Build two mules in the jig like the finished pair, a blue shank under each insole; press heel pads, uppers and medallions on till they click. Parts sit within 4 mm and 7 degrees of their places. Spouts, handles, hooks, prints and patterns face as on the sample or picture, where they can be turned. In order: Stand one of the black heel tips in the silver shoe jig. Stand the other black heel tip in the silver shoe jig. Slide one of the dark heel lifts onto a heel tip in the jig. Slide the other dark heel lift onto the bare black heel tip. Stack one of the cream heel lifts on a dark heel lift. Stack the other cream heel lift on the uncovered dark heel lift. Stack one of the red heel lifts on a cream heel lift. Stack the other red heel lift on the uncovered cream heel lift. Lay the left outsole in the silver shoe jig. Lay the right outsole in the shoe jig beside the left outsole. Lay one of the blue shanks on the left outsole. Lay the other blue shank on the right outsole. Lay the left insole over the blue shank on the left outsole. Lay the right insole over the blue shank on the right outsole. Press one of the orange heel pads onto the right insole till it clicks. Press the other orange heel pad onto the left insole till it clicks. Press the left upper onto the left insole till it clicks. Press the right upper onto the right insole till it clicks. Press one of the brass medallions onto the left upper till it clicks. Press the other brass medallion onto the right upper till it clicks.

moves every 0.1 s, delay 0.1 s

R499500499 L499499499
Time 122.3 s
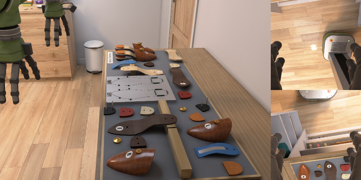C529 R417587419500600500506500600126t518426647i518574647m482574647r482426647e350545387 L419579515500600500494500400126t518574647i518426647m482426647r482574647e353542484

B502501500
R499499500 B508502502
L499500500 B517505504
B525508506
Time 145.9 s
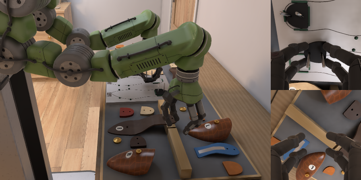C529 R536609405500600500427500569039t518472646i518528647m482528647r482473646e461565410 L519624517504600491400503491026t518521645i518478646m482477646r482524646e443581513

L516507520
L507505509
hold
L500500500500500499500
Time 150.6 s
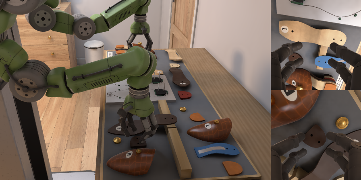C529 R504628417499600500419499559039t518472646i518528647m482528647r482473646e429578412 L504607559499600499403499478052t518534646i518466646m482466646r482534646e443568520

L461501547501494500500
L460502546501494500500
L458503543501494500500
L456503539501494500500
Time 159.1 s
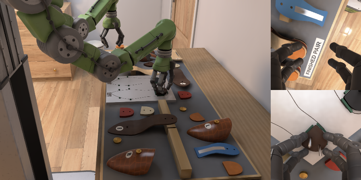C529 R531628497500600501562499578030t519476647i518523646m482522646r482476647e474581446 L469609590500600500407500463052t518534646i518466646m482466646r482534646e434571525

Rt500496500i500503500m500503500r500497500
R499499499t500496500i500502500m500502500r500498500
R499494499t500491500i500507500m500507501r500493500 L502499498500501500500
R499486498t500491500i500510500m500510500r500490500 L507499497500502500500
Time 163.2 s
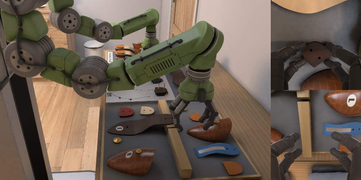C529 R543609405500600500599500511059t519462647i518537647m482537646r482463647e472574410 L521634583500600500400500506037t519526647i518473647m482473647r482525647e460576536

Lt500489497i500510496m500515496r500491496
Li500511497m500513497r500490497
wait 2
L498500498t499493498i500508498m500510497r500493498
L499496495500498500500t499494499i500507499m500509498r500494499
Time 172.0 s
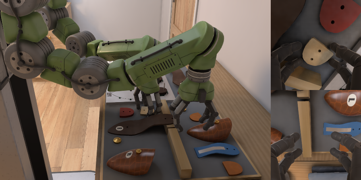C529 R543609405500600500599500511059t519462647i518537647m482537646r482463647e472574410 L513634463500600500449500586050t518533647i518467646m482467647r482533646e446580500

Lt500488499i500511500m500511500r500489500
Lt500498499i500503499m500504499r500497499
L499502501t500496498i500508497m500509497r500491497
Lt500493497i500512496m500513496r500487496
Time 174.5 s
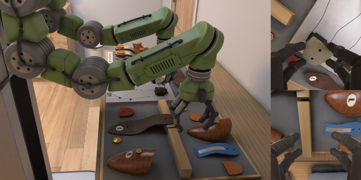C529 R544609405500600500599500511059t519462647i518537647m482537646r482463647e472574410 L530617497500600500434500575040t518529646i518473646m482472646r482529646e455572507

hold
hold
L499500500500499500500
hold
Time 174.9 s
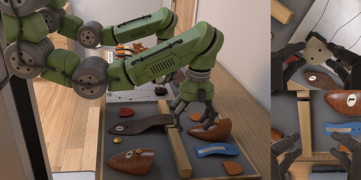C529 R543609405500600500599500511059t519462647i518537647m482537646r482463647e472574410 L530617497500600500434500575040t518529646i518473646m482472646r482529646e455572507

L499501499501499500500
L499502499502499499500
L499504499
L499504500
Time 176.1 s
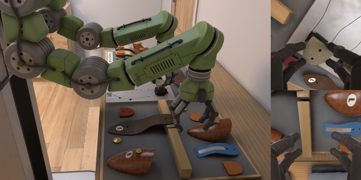C529 R543609405500600500599500511059t519462647i518537647m482537646r482463647e472574410 L530620497501600502433499574040t518529646i518473646m482472646r482529646e455573506

L499516500
L499512500t500498500i500503500m500503499r500496499
L499508500t500499500i500501500m500501500r500499500
L499505500t500501500i500499500m500499500r500501500
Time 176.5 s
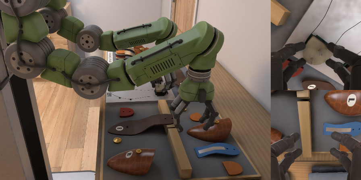C529 R544609405500600500599500511059t519462647i518537647m482537646r482463647e472574410 L530627497500600502433499574040t518529646i518472646m482472646r482529646e454576506

Lt500502500i500499500m500499500r500501500
Lt500502500i500498500m500498500r500502500
Lt500503500i500497500m500497500r500503500
Lt500505500i500495500m500494500r500505500
Li500495500r500505500
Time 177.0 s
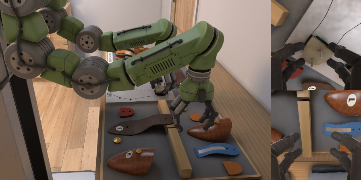C529 R543609405500600500599500511059t519462647i518537647m482537646r482463647e472574410 L530627496501600502433499574046t519532646i518470646m482469646r482532646e454577506

Li500496500r500503500
L499498501
L499494501t500501500
L499487501
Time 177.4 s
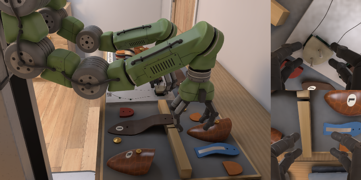C529 R544609405500600500599500511059t519462647i518537647m482537646r482463647e472574410 L530627497501600502433499574053t519535646i518466646m482465646r482535646e454577506

L500475503500499500500
L502468511500497500500
L507473524500492500500
L511484537499488501500
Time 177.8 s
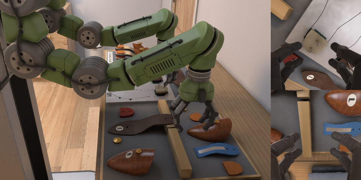C529 R543609405500600500599500511059t519462647i518537647m482537646r482463647e472574410 L531618499501600502431499573054t519536646i518465646m482465646r482535646e455572507

L516492549499484500500
L518498556500482500500
L518500559500481500500
L518500559500481500500
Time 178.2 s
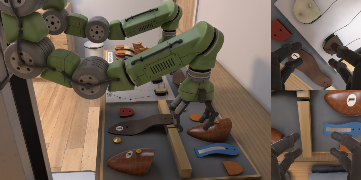C529 R544609405500600500599500511059t519462647i518537647m482537646r482463647e472574410 L538614520499600501416499554054t519536646i518465646m482465646r482535646e461568512

L518501559501480499500e524495523
L518504559501480499500
L518510559500481499500
L519517559500481499500
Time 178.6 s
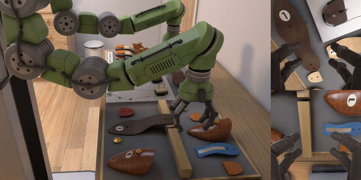C529 R543609405500600500599500511059t519462647i518537647m482537646r482463647e472574410 L545616545499600500404499528054t519536646i518465646m482465646r482535646e471565522

L519524559501481499500
L518526557501481499500
L516524550501483499500
L512519540501487498500
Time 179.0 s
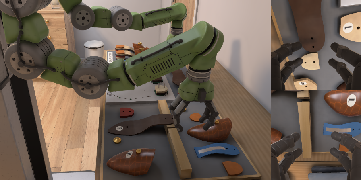C529 R544609405500600500599500511059t519462647i518537647m482537646r482463647e472574410 L553626569498600499400498501054t519536646i518465646m482465646r482535646e482561535

L507512525502492498500
L503506512502496499500
L501501503
hold
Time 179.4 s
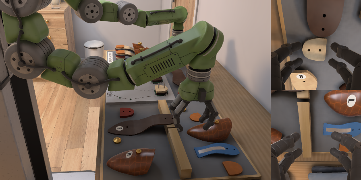C529 R543609406500600500599500511059t519462647i518537647m482537646r482463647e472574410 L556631579499600500400499490054t519536646i518465646m482465646r482535646e488557543

hold
hold
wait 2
L499499498
hold
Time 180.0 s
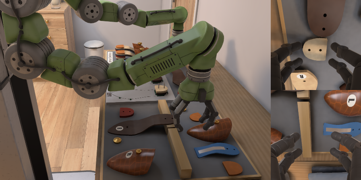C529 R544609405500600500599500511059t519462647i518537647m482537646r482463647e472574410 L556631579500600500400500491054t519536646i518465646m482465646r482535646e488557543

L499499498
hold
hold
L499504499
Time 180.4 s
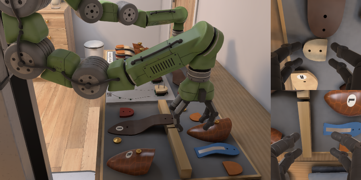C529 R543609405500600500599500511059t519462647i518537647m482537646r482463647e472574410 L556631578500600500400500491054t519536646i518465646m482465646r482535646e488557543

L499510499499500499500
L499510499
L498506500
L498503500
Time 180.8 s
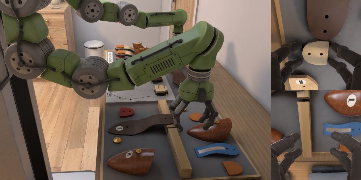C529 R544609405500600500599500511059t519462647i518537647m482537646r482463647e472574410 L556634578500600499400500491054t519536646i518465646m482465646r482535646e488558543

hold
Li500499501r500501501
hold
Lt500497500i500502500m500502500r500498500
Lt500492500i500508500m500508500r500492500
Lt500488500i500512500m500511500r500488500
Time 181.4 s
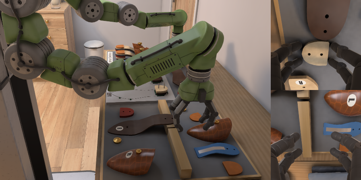C529 R543609405500600500599500511059t519462647i518537647m482537646r482463647e472574410 L556634578500600499400500491054t519535646i518465647m482465646r482535646e488558543

Lt500498500i500504500m500503500r500496500
L499501499500500500500t500497499i500507499m500506499r500491499
Lt500495498i500509498m500509498r500489498
Li500509498r500490498
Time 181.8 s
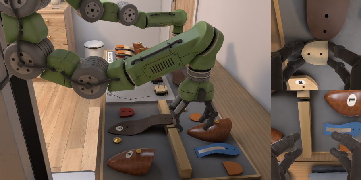C529 R543609405500600500599500511059t519462647i518537647m482537646r482463647e472574410 L556634578500600500400500490044t519530647i518470647m482470646r482532647e489558543

Lt500493499i500510498m500510498r500488498
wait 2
L498499499i500509498m500509498r500489498
L498496499t500495498i500508498m500508498r500490498
L497488497r500491498
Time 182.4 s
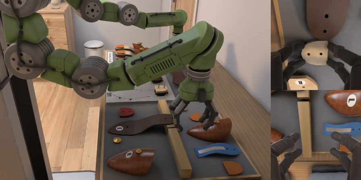C529 R543609405500600500599500511059t519462647i518537647m482537646r482463647e472574410 L556634578500600499400500490042t519529647i518471647m482471646r482530646e488558543

L495479492t500495499m500507499r500492499
R498499499 L488471480i500507499e486509486
L481466468500501500500
L474467457t500495499
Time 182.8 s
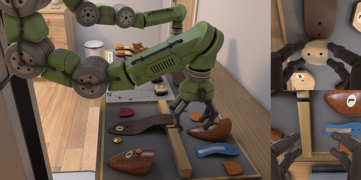C529 R544609406500600500599500511059t519462647i518537647m482537646r482463647e472574410 L553625573501600500400501491042t519529646i518471647m482471646r482531647e485560540

L470472449500502501500
L469481446t500496499r500493498
L469489446499502501500
L468496446499502501500
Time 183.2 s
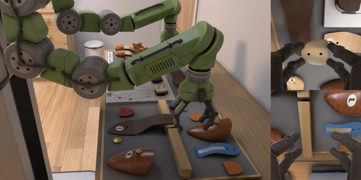C529 R543609405500600500599500511059t519462647i518537647m482537646r482463647e472574410 L542615553501600501400501493043t519529646i518470647m482470647r482530647e471564528

L469499447
L472502452499501501500
L477504460499501501500
L484505473499501501500
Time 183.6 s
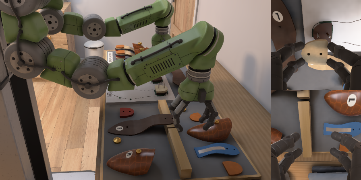C529 R543609405500600500599500511059t519462647i518537647m482537646r482463647e472574410 L531615534501600500400501495043t519529646i518470647m482470647r482531646e457567517

L491505486
L497503495
hold
L499500500
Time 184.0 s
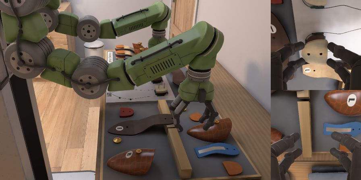C529 R543609405500600500599500511059t519462647i518537647m482537646r482463647e472574410 L527617527500600500400500496043t519529646i518470647m482470647r482531646e452568515

hold
hold
L498501500
L498504500e501505500
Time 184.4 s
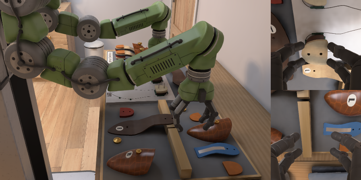C529 R543609405500600500599500511059t519462647i518537647m482537646r482463647e472574410 L527617527500600500400500496043t519529646i518470647m482470647r482531646e452568515

L499505500e501506500
L499505500e502504500
L499504500e501503500
L498504500
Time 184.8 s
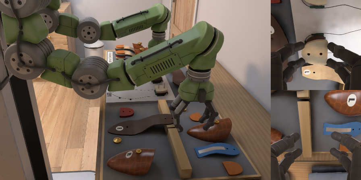C529 R543609405500600500599500511059t519462647i518537647m482537646r482463647e472574410 L527619527500600500400500496043t519529646i518470647m482470647r482531646e452570515

hold
hold
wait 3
L499499501
hold
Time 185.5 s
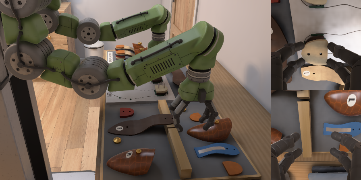C529 R543609405500600500599500511059t519462647i518537647m482537646r482463647e472574410 L527620527500600500400500496043t519529646i518470647m482470647r482531646e451570515

hold
hold
L499508500
L499515500
L499516500
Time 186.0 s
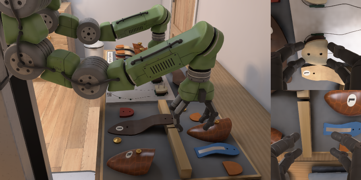C529 R543609405500600500599500511059t519462647i518537647m482537646r482463647e472574410 L527621527500600500400500496043t519529646i518470647m482470647r482531646e451571515

L499512501t500497499i500505499m500505499r500495499
L499509500t500499500i500502500m500502500r500498500
L499505500t500501500i500499500m500499500r500501500
L499502500t500501500m500499500r500501500
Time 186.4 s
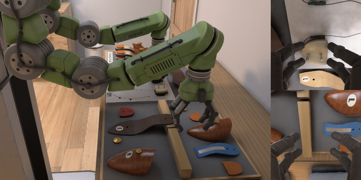C529 R543609405500600500599500511059t519462647i518537647m482537646r482463647e472574410 L527627527500600500400500496043t519529646i518470647m482470647r482531646e451573515

Lt500502500i500498500m500498500r500502500
Lt500502500i500497500m500497500r500502500
Lt500505500i500495500m500495500r500504500
Lt500504500i500496500m500496500r500503500
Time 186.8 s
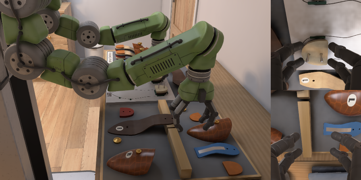C529 R543609405500600500599500511059t519462647i518537647m482537646r482463647e472574410 L527627527500600500400500496047t519531647i518468647m482468647r482533647e451574515

Lr500502500
R498499501 L499497500
R496499503500499500500 L499493500
R490499510500496500500 L498485501t500496500i500504500m500504500r500496500
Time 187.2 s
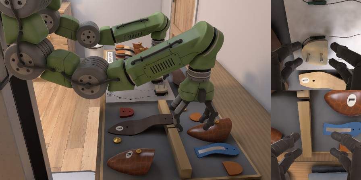C529 R543609405500600500599500511059t519462647i518537647m482537646r482463647e472574410 L527627527500600500400500496055t519535647i518465647m482465647r482536646e451574515

R480500521500493500500e480496507 L496472504i500506499m500506499r500495499e502495500
R471499531500489500500 L491463511500498500500t500499500i500501500m500501500r500499500
R463499539500486500500 L484461524500496500500t500498500i500502500m500502500r500498500
R459500545500484500500 L475467536500494501500t500499500m500500501
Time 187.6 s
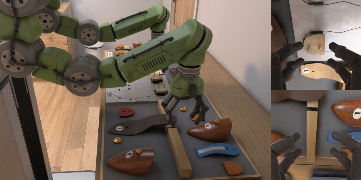C529 R536609413500600500598500520059t519462647i518537647m482537646r482463647e464573412 L525617529501600500400501495048t519532647i518468646m482469646r482532646e451571515

R457500547500484500500 L470478545500492501500t500499500i500501500m500501500r500499500
R458504547500484501500e481500504 L466490550500491501500e488502509
R458513546501484501500e465496500 L465497552500491500500e488509510
R458523546501483500500e467501497 L464500552500491500500
